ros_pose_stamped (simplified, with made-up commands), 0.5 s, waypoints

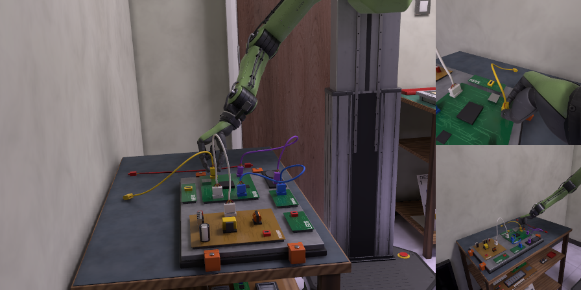R 387 -595 845, 43 2 -90, 7 -100 2, 5, tips 15 33 125, 15 61 125, 7 45 63, -10 43 56. Base. Camera 1671 -613 1271, -96 3 -27, 4 100 -5
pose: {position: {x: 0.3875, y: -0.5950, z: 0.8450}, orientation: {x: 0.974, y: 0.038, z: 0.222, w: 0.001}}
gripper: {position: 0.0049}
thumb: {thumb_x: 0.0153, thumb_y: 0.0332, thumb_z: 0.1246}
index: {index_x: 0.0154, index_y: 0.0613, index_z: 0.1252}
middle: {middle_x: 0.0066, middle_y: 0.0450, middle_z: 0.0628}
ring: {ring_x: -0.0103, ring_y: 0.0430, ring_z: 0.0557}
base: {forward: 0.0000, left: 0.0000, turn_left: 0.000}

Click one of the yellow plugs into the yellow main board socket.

pose: {position: {x: 0.3840, y: -0.5960, z: 0.8406}, orientation: {x: 0.966, y: 0.037, z: 0.255, w: -0.016}}
gripper: {position: 0.0000}
thumb: {thumb_x: 0.0149, thumb_y: 0.0526, thumb_z: 0.1178}
index: {index_x: 0.0186, index_y: 0.0417, index_z: 0.1177}
middle: {middle_x: 0.0066, middle_y: 0.0451, middle_z: 0.0628}
ring: {ring_x: -0.0103, ring_y: 0.0430, ring_z: 0.0556}
base: {forward: -0.0002, left: 0.0000, turn_left: 0.001}
